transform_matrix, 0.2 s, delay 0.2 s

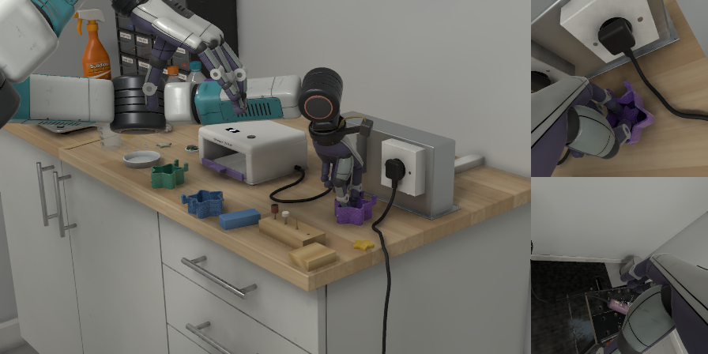R 497 1 341, 0 0 -100, 100 0 0, 93, tips 15 -10 122, 21 103 119, 4 105 123, -13 105 119, -28 101 98. L 659 431 31, -11 -25 -96, -38 -88 28, 0, tips 23 -53 116, 21 -84 123, 7 -36 87, -9 -32 81, -18 -32 72. Camera 720 -1048 627, -12 93 -34, 99 12 -3
right matrix: 0.000 1.000 -0.001 0.497 1.000 0.000 0.000 0.001 0.000 -0.001 -1.000 0.341; gripper: 0.093; thumb: 0.015 -0.010 0.122; index: 0.021 0.103 0.119; middle: 0.004 0.105 0.123; ring: -0.013 0.105 0.119; little: -0.028 0.101 0.098
left matrix: 0.918 -0.380 -0.111 0.659 -0.396 -0.883 -0.252 0.431 -0.002 0.276 -0.961 0.031; gripper: 0.000; thumb: 0.023 -0.053 0.116; index: 0.021 -0.084 0.123; middle: 0.007 -0.036 0.087; ring: -0.009 -0.032 0.081; little: -0.018 -0.032 0.072

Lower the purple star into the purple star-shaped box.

left matrix: 0.918 -0.380 -0.111 0.659 -0.396 -0.883 -0.252 0.429 -0.003 0.275 -0.961 0.025; thumb: 0.023 -0.055 0.115; index: 0.021 -0.081 0.123; middle: 0.006 -0.036 0.088
